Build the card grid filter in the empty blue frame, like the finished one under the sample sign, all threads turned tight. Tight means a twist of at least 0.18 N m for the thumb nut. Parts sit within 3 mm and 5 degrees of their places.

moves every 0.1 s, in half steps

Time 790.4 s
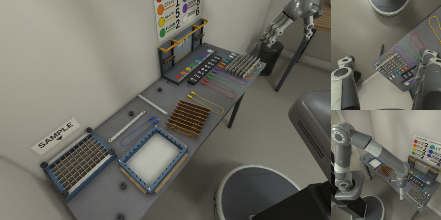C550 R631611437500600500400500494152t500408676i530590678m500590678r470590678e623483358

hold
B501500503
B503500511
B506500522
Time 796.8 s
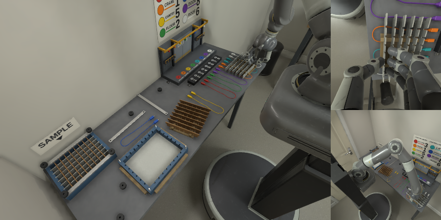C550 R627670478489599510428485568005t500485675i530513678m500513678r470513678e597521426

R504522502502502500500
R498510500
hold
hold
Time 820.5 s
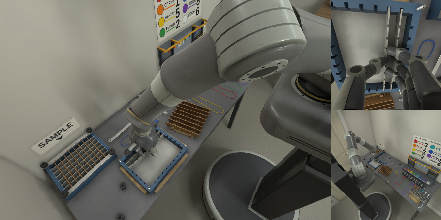C550 R468678341492599507425489565000t500489676i530510677m500510678r470509678e528533305

hold
hold
Rt500509496i500495498m500495498r500494497
Rt500503499i500499500m500499500r500498500
Rt500499500i500501500m500501500r500501500
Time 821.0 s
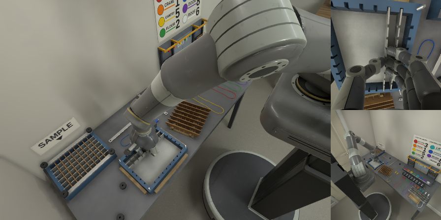C550 R468678341492599507425489565000t500487676i530510678m500510678r470509678e528533305

Rt500498500i500503500m500503500r500503500
Rt500497500i500504500m500504500r500504500
Rt500496499i500506500m500506500r500506500
Rt500495500i500507501m500507501r500508501
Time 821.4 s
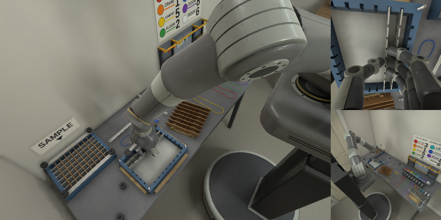C550 R468678340492599507425489565004t500484676i530512677m500512677r470511677e528533305

Ri500508501m500508501r500508501
Rt500498500i500508502m500508502r500508501
Ri500508502m500508502r500508502
Ri500508502m500508502r500508502
Ri500508502r500508502
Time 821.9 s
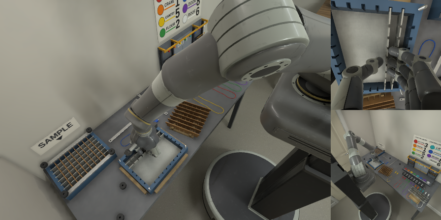C550 R468678340492599507425489565011t500482676i530516677m500516677r470515677e528532305

Ri500508503m500508503
Ri500508503r500508503
hold
R494500506t500503500i500500502m500500502r500501502
R492490507t500502499i500501500m500501500r500501500
R495474508t500507498i500498499m500497499r500498499
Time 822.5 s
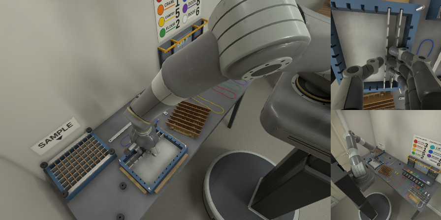C550 R468676341492599507425489565009t500483675i530516678m500516678r470516678e529532305

R509454515t500512496i500495498m500494498r500495498
R530446528t500513495i500493498m500493498r500493498
R552462550
R570486569t500495502i500503501m500502501r500503501e510456547
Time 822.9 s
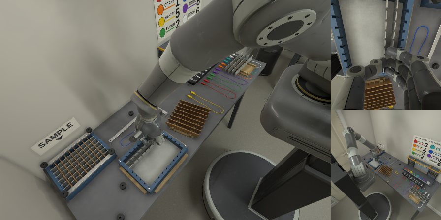C550 R476667349491599507425489565000t500493672i530510676m500512677r470510676e532521310

R578498576t500492504i500503502r500503502
R580500576m500501501
R580500576502502500500t500495502
R580500576
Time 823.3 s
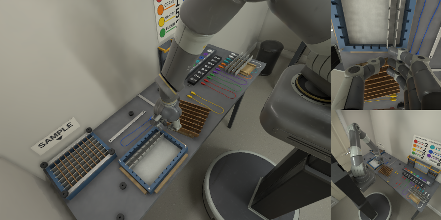C550 R494667366491599508425488566005t500485676i530514678m500514678r470514678e534512326

R578500574
R574500573e514472597
R567500567e517478589
R563500559500500500500e523482588
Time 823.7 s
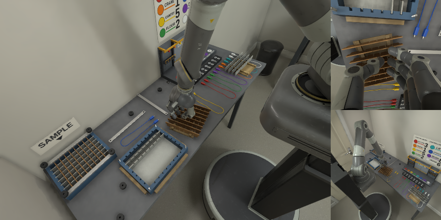C550 R510667382491599508425488566006t500484676i530514678m500513678r470514678e537506348

R558500556e529484590
R556498554500502500500e535486592
R554500552e539488591
R552500552e545492591
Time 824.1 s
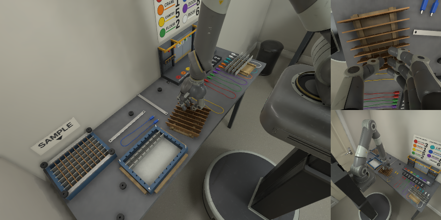C550 R522667394491599509426487566006t500484676i530514678m500513678r470514678e545503369

R554500554
R558500554
R561500557
R569500567500502502500
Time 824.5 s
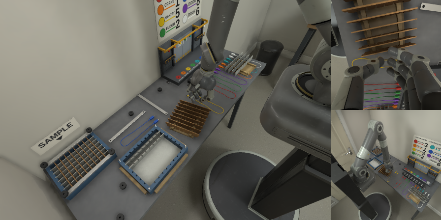C550 R535667407491599509426487566006t500484676i530514678m500513678r470514678e556501386

R576500572
R578500576
R578500576
R578500576
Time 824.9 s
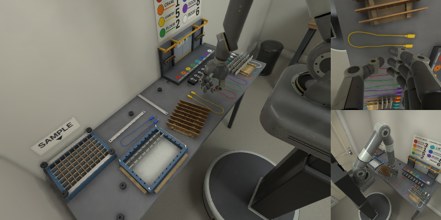C550 R553667424490599509426487566006t500484676i530514678m500513678r470514678e573502401

R580500576502502500500
R580500576
R578498576e558506530
R578498574e554508524
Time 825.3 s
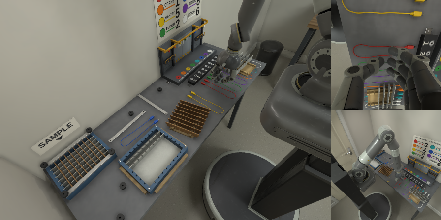C550 R570666441490599509427486567006t500484676i530514678m500513678r470514678e587503409

R578500576e550512524
R578500576500502502500e546514523
R578500576
R578500576502500500500
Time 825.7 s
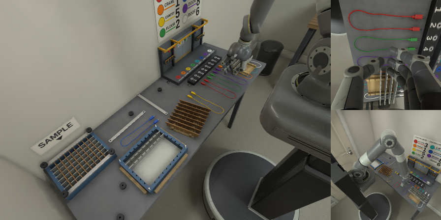C550 R588667459489599509427486567006t500484676i530514678m500513678r470514678e598506414

R580498576
R578500574
R578500576502502500500
R578500576
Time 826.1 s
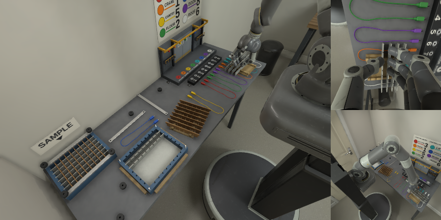C550 R606667476489599510428485568006t500484676i530514678m500513678r470514678e607511420

R574502571
R561512559502500502500
R543522541
R519526519
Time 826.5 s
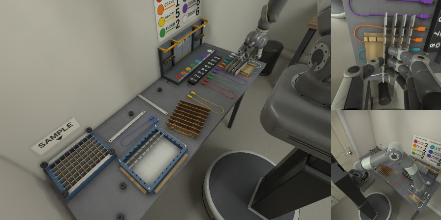C550 R618670487488599510428484568006t500484676i530514678m500513678r470514678e615519425

R502522504
hold
R498502498
hold
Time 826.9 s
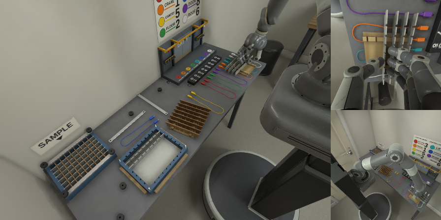C550 R617672487489599511428484568006t500484676i530514678m500513678r470514678e616521426

hold
R500506500
R500514498
R500520498
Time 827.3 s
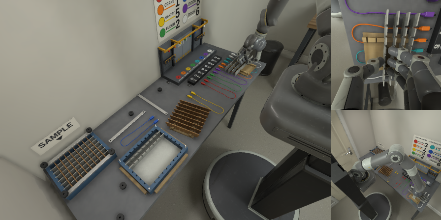C550 R617674487489599511428484567006t500484676i530514678m500513678r470514678e616522427

R498522498
R500518498
R500514500
hold
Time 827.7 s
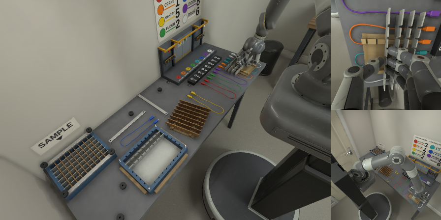C550 R617678487489599511428484567005t500484676i530513678m500513678r470513678e617525429

R500502500
hold
hold
Rt500505500i500496500m500496500r500496500
